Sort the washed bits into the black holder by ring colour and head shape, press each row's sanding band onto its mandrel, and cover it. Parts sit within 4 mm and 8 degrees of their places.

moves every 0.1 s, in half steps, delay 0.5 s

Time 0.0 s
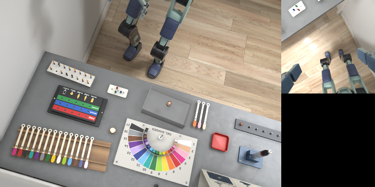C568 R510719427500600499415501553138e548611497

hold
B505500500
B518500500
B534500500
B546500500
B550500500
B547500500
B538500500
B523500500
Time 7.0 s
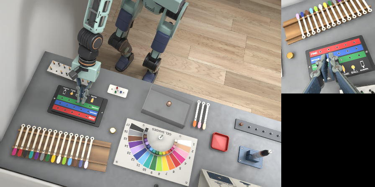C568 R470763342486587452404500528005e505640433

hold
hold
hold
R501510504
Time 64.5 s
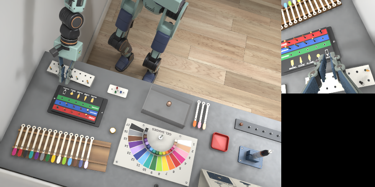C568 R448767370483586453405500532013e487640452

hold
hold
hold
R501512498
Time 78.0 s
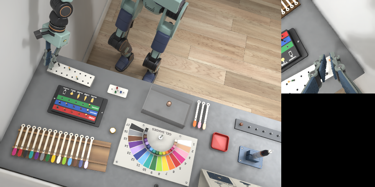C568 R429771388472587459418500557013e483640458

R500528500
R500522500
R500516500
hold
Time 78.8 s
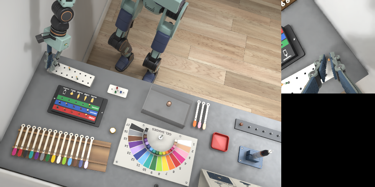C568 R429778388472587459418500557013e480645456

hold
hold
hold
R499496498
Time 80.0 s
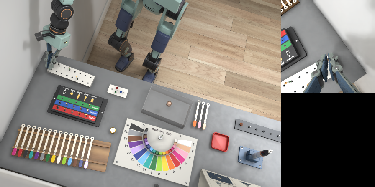C568 R429773388472587459418500557004e481642457

R571498423500480500500
R571500423500482500500
R569502424498482501500
R572502425498482501500
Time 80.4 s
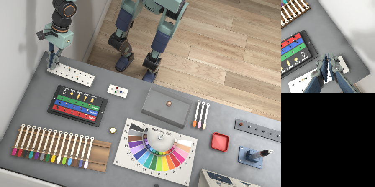C568 R436764381473587458415500553004e488636456

R569506428500480500500
R560510435500480500500
R546520451
R530524468
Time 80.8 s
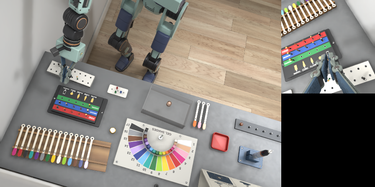C568 R451763364480587455409500541004e494636447

R516524483
R505522494500498500500
hold
hold
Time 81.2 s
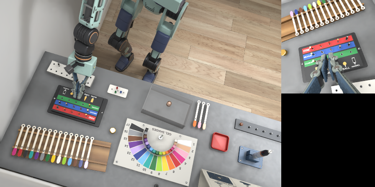C568 R466765349486587452404500528004e499639439

R501500502
hold
hold
hold
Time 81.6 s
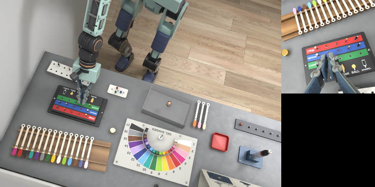C568 R469770346486587452404500527004e500643434

R500510500
R498518501
R498520499
R500516500
R500514500
R500514500
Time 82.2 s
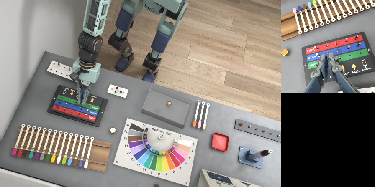C568 R469770346486587452404500527004e500643434

R500516500
R500514500500500500510
R500508500500500500507
hold
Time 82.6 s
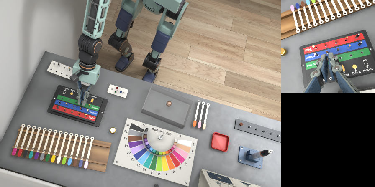C568 R469774346487587452404500527004e498646433

hold
R500498500
R500482500
R500464500
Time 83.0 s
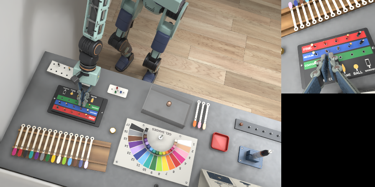C568 R469777346486587452404500527007e497648431

R500458500
R497462505
R488468524500502500500
R480476545
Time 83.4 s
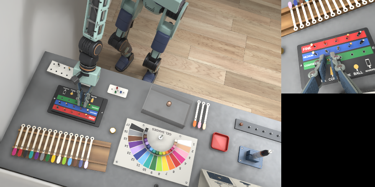C568 R469777346486587452404500527013e497648431

R471488567500502500500
R464496583499504498500
R460502591499506498500
R460504591500504500500
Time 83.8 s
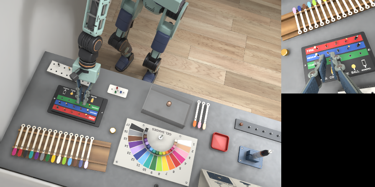C568 R468769347486587452404500527013e499643435

R463508588500504500500
R462508584500504500500
R469512572502504499500
R475514557
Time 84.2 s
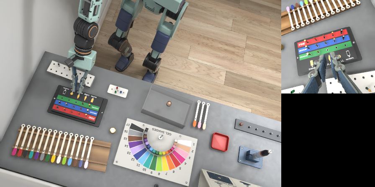C568 R462766360485587452404500529013e495637445

R487516533
R492514517
hold
R500504500
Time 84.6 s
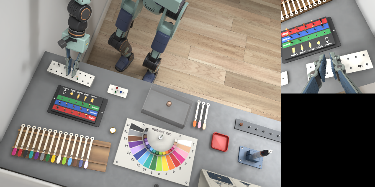C568 R454767380483586452405500533013e487635460

hold
R500500500
R500500500
R500512500
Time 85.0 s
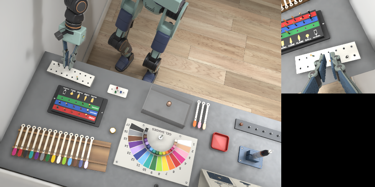C568 R450770388483587453406500534013e483637466

R498524501
R498530501
R500530500
R500524500
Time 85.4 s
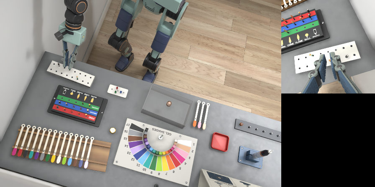C568 R450771389483587453406500534013e483637466

R500516500
hold
hold
R500500500500500500487
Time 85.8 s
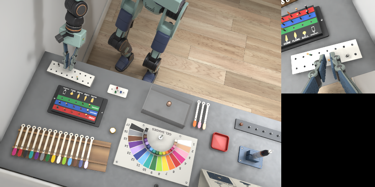C568 R449776389483587453406500534013e480640464

hold
hold
hold
hold
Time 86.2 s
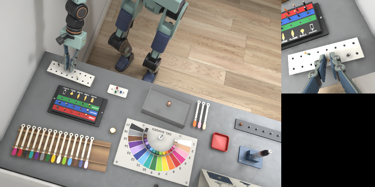C568 R449779389483587453406500534013e479643463

hold
R500496500
R500480500
R500462500
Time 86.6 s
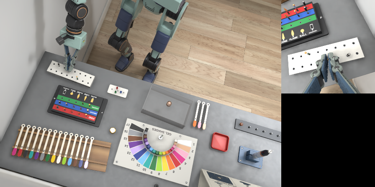C568 R449779389483587453406500534004e479643463

R501450498
R502448491
R507454473
R513464450500498500500
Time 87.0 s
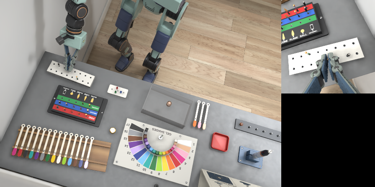C568 R449778389483587453406500534004e479642463

R519478428500496500500
R522488412500496500500
R527496405500496500500
R528502404498494501500e529520427
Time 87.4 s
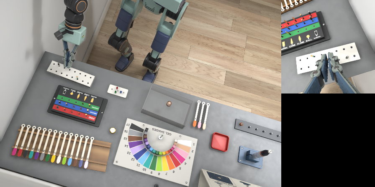C568 R450767387483587453406500534004e484636466

R524508412498494501500e526524432
R521512421499496502500e519528443
R516518441501498502500e510528455
R510524464e503526468
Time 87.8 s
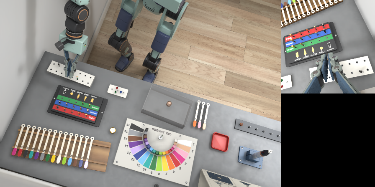C568 R454763373484587453405500531004e489635457

R505524482e496520480
R500520494e495514489
R500510500e495506497
Re498502501
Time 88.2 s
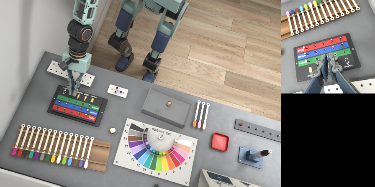C568 R460765352486587452404500527004e495640442

hold
hold
R500510500
R500520500
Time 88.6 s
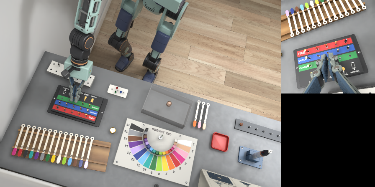C568 R461770348486587452404500527004e495644437

R499520498
R500516500
R500514500
R500516500
R500516500
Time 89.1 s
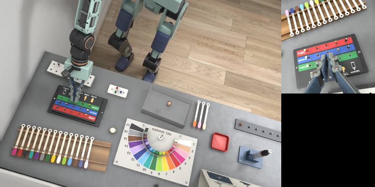C568 R461771349486587452404500527004e495645437

R500514500500500500510
R500508500500500500507
hold
hold
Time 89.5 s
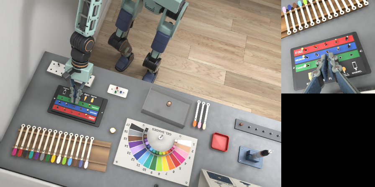C568 R461774348486587452404500527004e493648435

R500496500
R500480500
R501462502
R499454504
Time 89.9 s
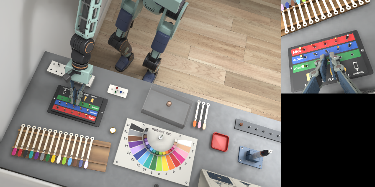C568 R461777348486587452404500527014e493650434

R499458511
R498472536499502498500
R498482563499504498500
R496494587500506500500
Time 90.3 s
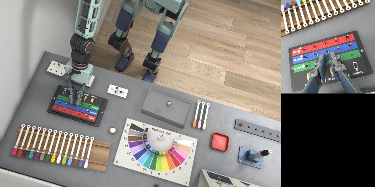C568 R461776348486587452404500527013e493648435

R494504595500506500500
R496512587500506500500
R495518570500506500500
R500520542
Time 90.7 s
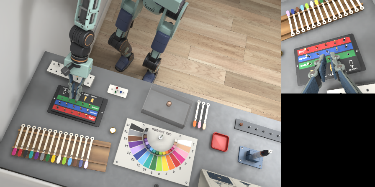C568 R461767352486587452404500528013e495642440

R500518521
R500510506
hold
hold
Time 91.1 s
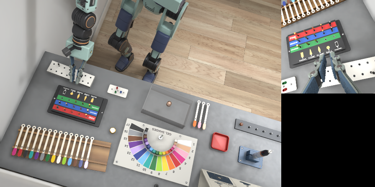C568 R459767371483586453405500533013e492636452

hold
R500512500
R502524499
R502532499
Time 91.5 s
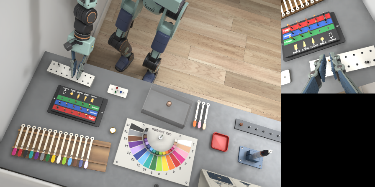C568 R459771377483586453406500534013e489636454

R502532499
R500524500
R500516500
hold
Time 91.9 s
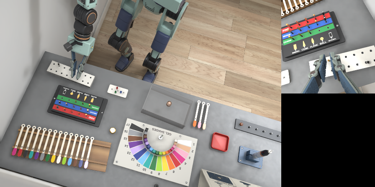C568 R459772377483587453406500534013e489637454

R500502500
R500500500500500500487
hold
hold
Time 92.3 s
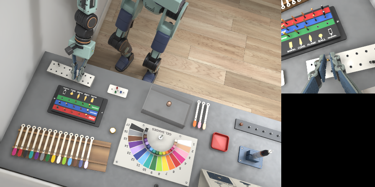C568 R459778377483587453406500534013e486641451

hold
hold
hold
R501496502
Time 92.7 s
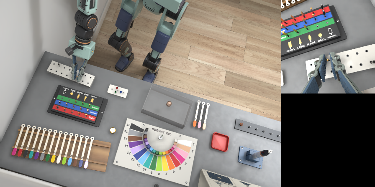C568 R459779377483587453406500534011e486642451

R501478502
R500456500
R498442492
R495442483
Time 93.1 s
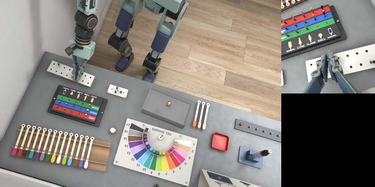C568 R459779377483587453406500534004e486642451

R490454457500496500500
R484468430500494500500
R478488411500492500500
R477504407500492500500e495542445
